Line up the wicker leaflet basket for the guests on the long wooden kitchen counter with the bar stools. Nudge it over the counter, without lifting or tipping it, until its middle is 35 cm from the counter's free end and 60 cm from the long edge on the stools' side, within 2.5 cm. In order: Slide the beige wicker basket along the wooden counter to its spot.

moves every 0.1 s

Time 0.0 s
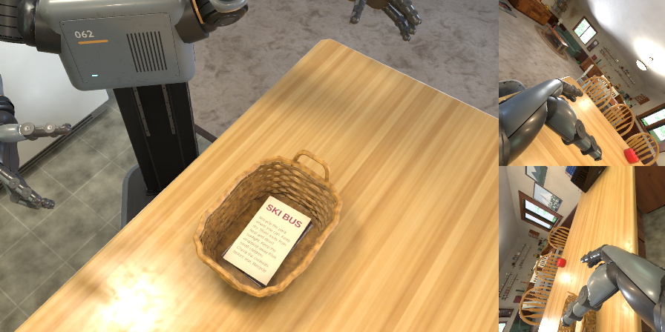C555 R422648356597504476476539411096t517487622i529606624m506607625r482607621e309627435 L564641439503513401401487495096t517513622i529394623m506393625r482393621e504582427

hold
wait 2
Re499504499
hold
hold
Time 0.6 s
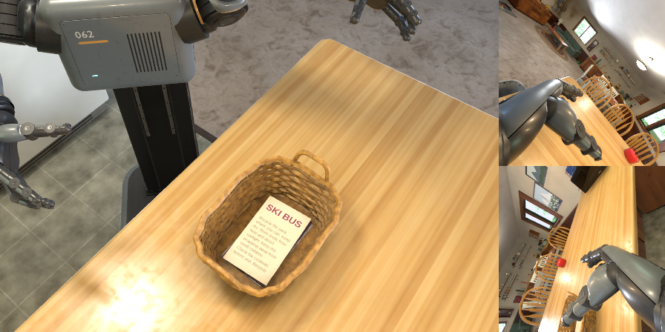C555 R423648357597504476476538411096t517487622i529606624m506607625r482607621e309628435 L564641439503513401401487495096t517513622i529394623m506393625r482393621e504583427

Re498506498
hold
R500499500e497508498
Re497510497
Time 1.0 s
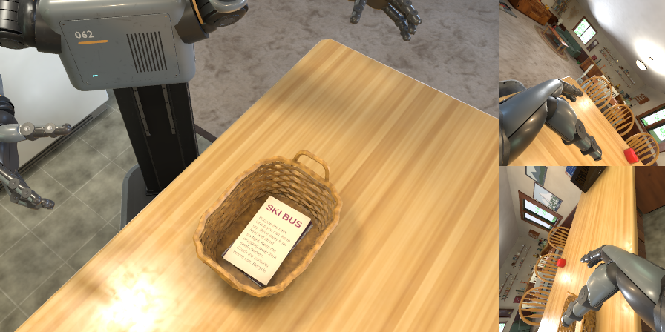C555 R422648356597504476476539411096t517487622i529606623m506607625r482607621e308631435 L564641439503513401401487495096t517513622i529394623m506393625r482393621e504583427

Re496511497
R499500500e497513497
Re496516497
Re496521495
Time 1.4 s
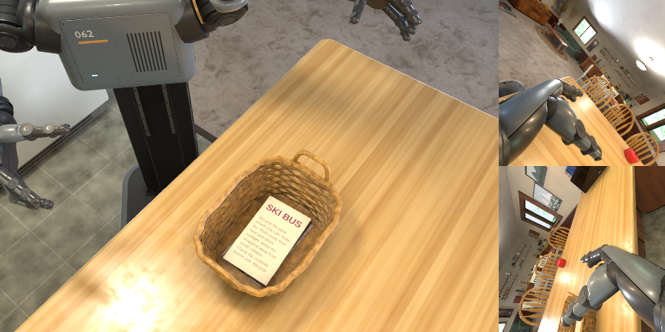C555 R422648356597504476476539411096t517487622i529606623m506607625r482607621e306637433 L564641439503513401401487495096t517513622i529394623m506393625r482393621e504582427

R499500500500501500500e497526493
Re497532492
Re499538490
R504503498499498501500e501528489
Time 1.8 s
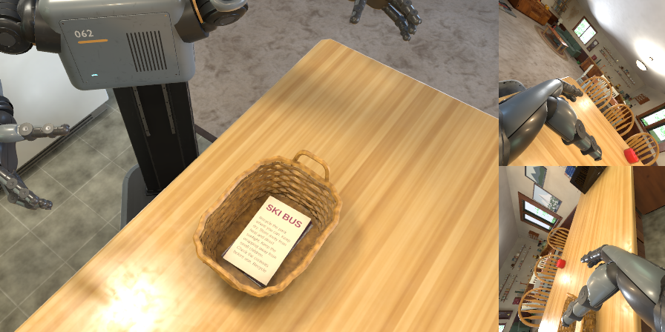C555 R422648356597504475476539411096t517487622i529606623m506607625r482607621e305650430 L564641439503513401401487496096t517513622i529394623m506393625r482393621e504582427

R509509495498496504500e503506486
R514515492496494507500e504501482
R519520489495492509500e507506475
R523524487494490510500e512513469
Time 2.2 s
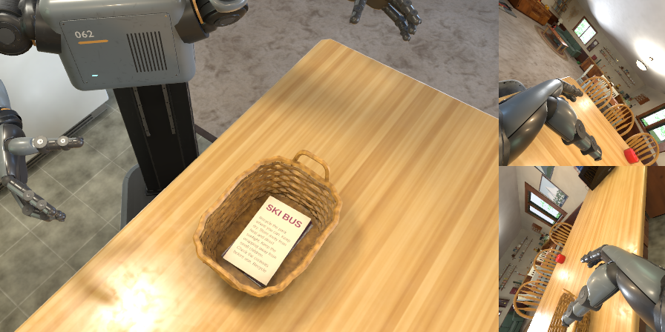C555 R428655354598511484481532407096t517487622i529606623m506607625r482607621e308654421 L564641439503513401401487495096t517513622i529394623m506393625r482393621e504582427

R525527486494489512500e514520467
R526528486494489512500e515520468
R527528486493489513500e518517468
R527528486493489513500
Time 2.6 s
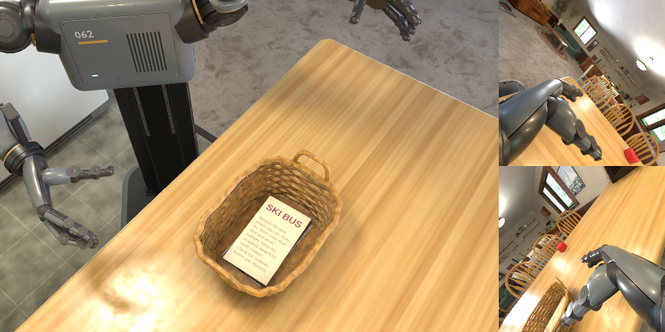C555 R440667349596528498493519402096t517487622i529606623m506607625r482607621e315662407 L564641439503513401401487495096t517513622i529394623m506393625r482393621e504583427

R527528486493489512500
R527528485493489512500
R527527485493489513500
R528527486493489513500
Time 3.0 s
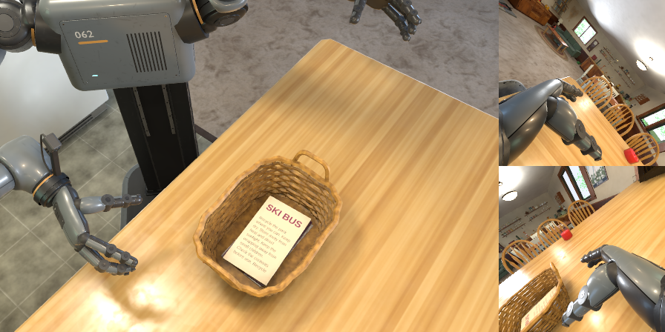C555 R452680344588546511508508401096t517487622i529606623m506607625r482607621e326667395 L564641439503513401401487495096t517513622i529394623m506393625r482393621e504583427

R528528486493489512500
R527527487494490511500
R524526488496493508500
R521524491497496505500
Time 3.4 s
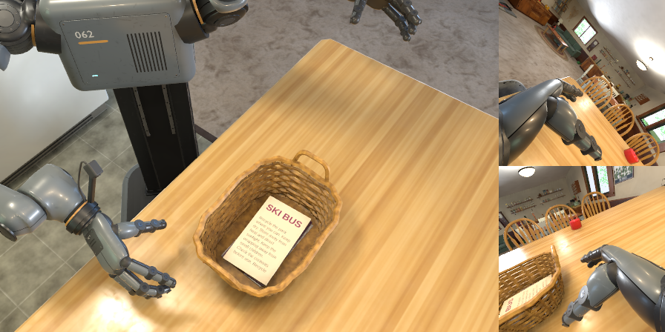C555 R464692339578560519523501403096t517487622i529606623m506607625r482607621e338670385 L564641439503513401401487495096t517513622i529394623m506393625r482393621e504583427

R517521496
R510514498
R504507499
hold
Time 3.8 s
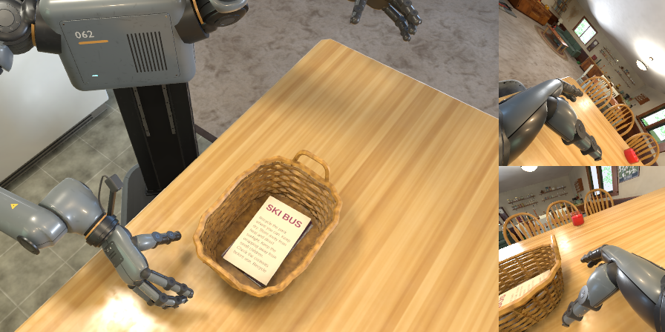C555 R469699338576562519524500403096t517487622i529606623m506607625r482607621e343673383 L564641439503513401401487495096t517513622i529394623m506393625r482393621e504583427

hold
R499499500
hold
hold
R499499500
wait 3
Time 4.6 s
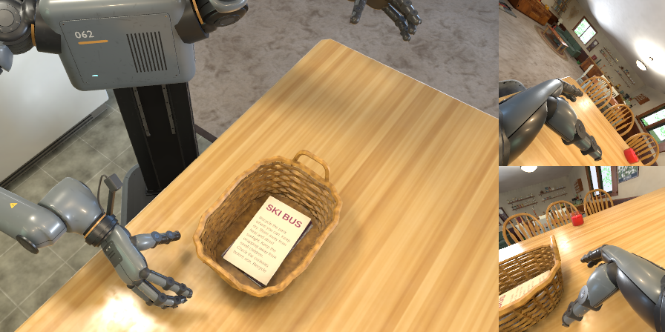C555 R469699338577561519524500403096t517487622i529606623m506607625r482607621e343673384 L564641439503513401401487495096t517513622i529394623m506393625r482393621e504583427

R509500502
R518501503
R524501505
R525501506
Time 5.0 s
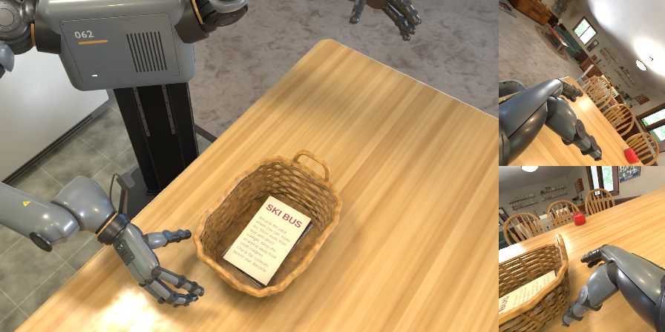C555 R475699339577561519524500403096t517487622i529606623m506607625r482607621e348674381 L564641439503513401401487495096t517513622i529394623m506393625r482393621e504583427

R525500507
R525499508500500500500
R529500509
R534500511
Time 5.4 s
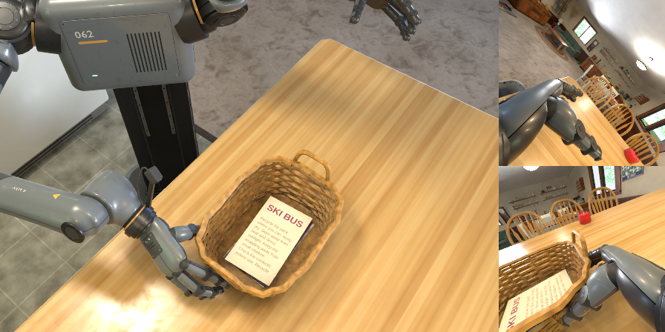C555 R487699343577561519524500403096t517487622i529606623m506607625r482607621e357676378 L564640439503513401401487495096t517513622i529394623m506393625r482393621e504583427

R540500513501500498500
R544500514501500497500
R545501515500500497500
R544500515500500497500
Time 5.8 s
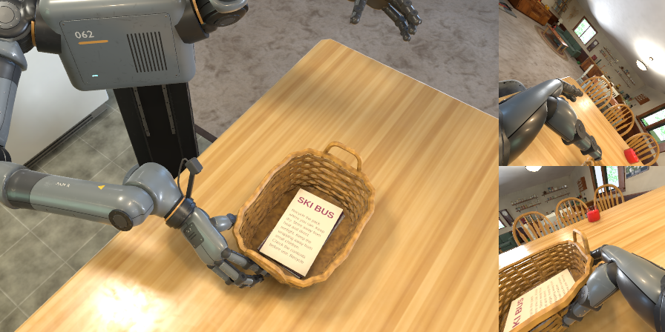C555 R505699349578559520525500403096t517487622i529606623m506607625r482607621e373679377 L564641439503513401401487495096t517513622i529394623m506393625r482393621e504583427

R544500515501501497500
R545500515501501496500e541508506
R545500515500500496500e541506508
R545500514500500496500e541501509
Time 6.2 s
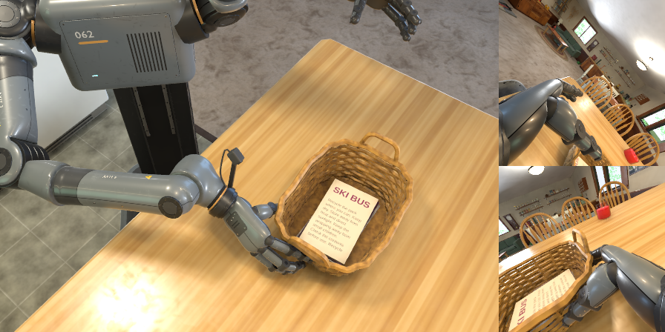C555 R525699356581554521525500403096t517487622i529606623m506607625r482607621e391681379 L564641439503513401401487495096t517513622i529394623m506393625r482393621e504583427

R545500515501501497500e541490507
R544500515501501497500e541485507
R540500513500500497500e538483508
R536499512500500497500e535479508
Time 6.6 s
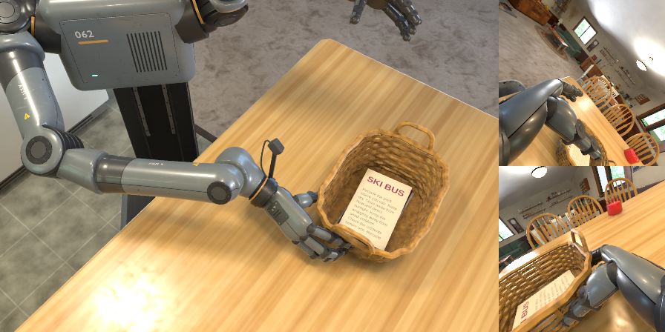C555 R544699363584550522525500403096t517487622i529606623m506607625r482607621e408676383 L564641439503513401401487495096t517513622i529394623m506393625r482393621e504582427

R531499510e531479509
R526498508500501499500e527483511
R519498506500501499500e522484509
R514499504
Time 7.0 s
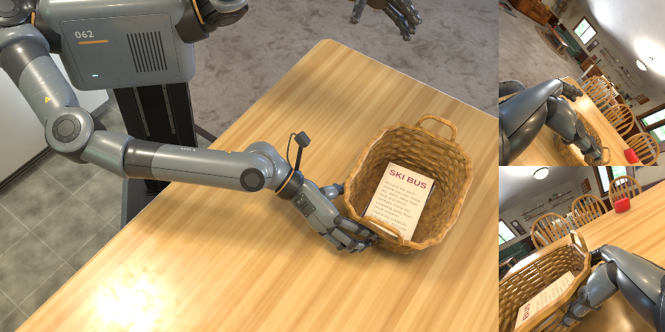C555 R555699367585549521524500403096t517487622i529606623m506607625r482607621e420668387 L564641439503513401401487495096t517513622i529394623m506393625r482393621e504582427

R507500502
R502500501
hold
hold
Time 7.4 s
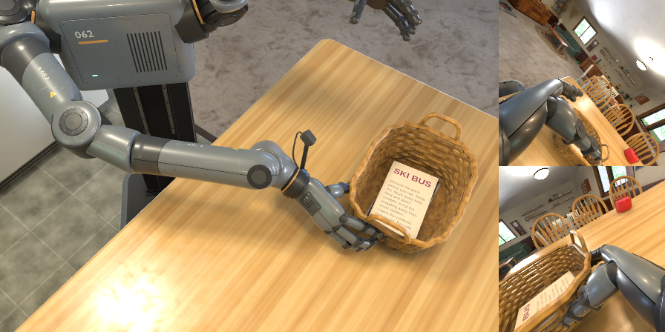C555 R557699368585548521524500403096t517487622i529606623m506607625r482607621e422667389 L564641439503513401401487495096t517513622i529394623m506393625r482393621e504582427

R491497497e491496492
R481492495e481489483
R472484492e473479477
R467477491e466476476
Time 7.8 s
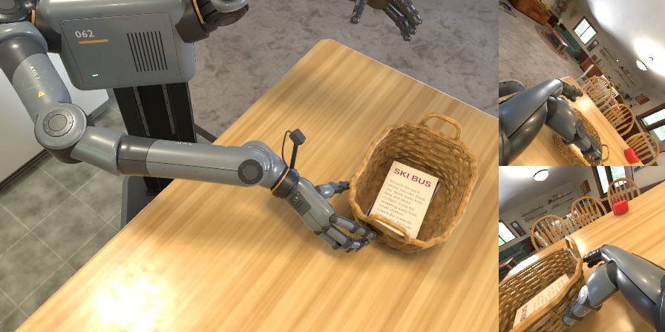C555 R550696366585548521524500403096t517487622i529606623m506607625r482607621e415662382 L564641439503513401401487496096t517513622i529394623m506393625r482393621e504582427

R465470491
R466464492500499500500
R469459492
R472458493
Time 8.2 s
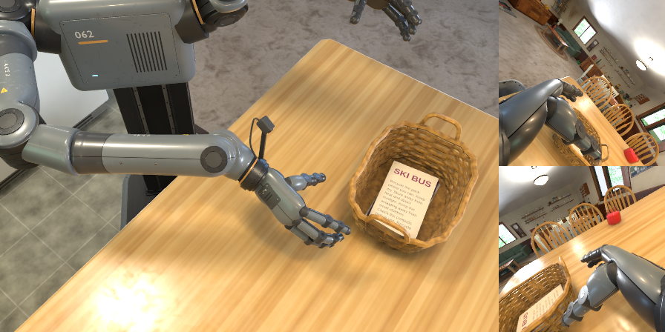C555 R536681361585548521524500403096t517487622i529606623m506607625r482607621e400653374 L564641439503513401401487496096t517513622i529394623m506393625r482393621e504582427

R478462495
R484470496
R492483498
R498494499
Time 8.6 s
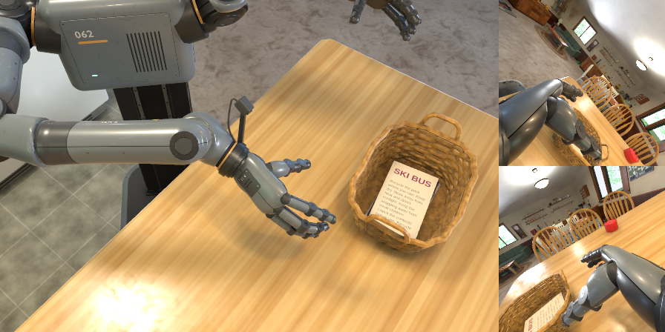C555 R528669359585549521524500403096t517487622i529606623m506607625r482607621e393646372 L564641439503513401401487496096t517513622i529394623m506393625r482393621e504582427

R500499500
hold
hold
hold
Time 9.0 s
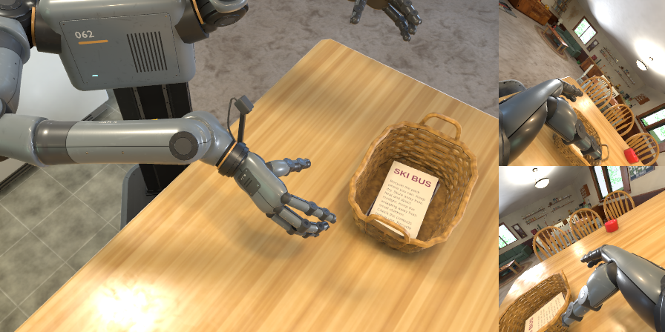C555 R528669359585549521524500403096t517487622i529606623m506607625r482607621e393646372 L564641439503513401401487495096t517513622i529394623m506393625r482393621e504583427

hold
hold
hold
hold
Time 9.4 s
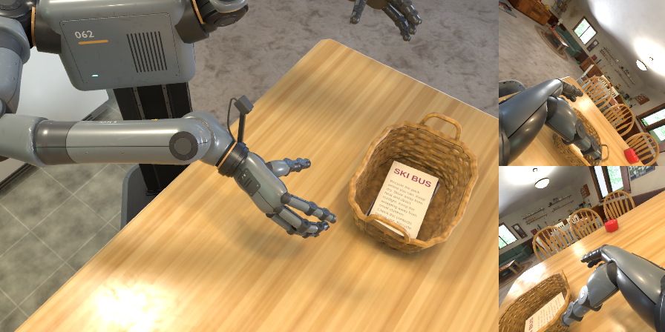C555 R528669359585549521524500403096t517487622i529606623m506607625r482607621e393646372 L564641439503513401401487495096t517513622i529394623m506393625r482393621e504583427

hold
hold
hold
hold
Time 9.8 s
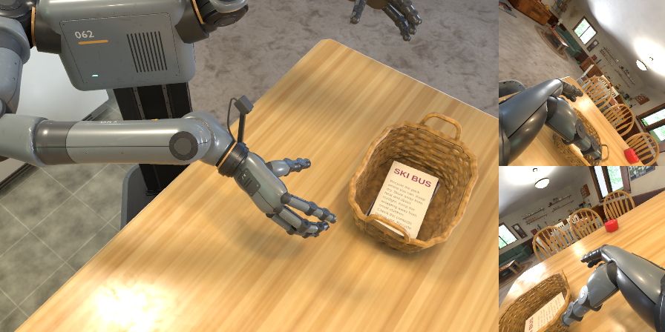C555 R528669359585549521524500403096t517487622i529606623m506607625r482607621e393646372 L564641439503513401401487495096t517513622i529394623m506393625r482393621e504583427

done
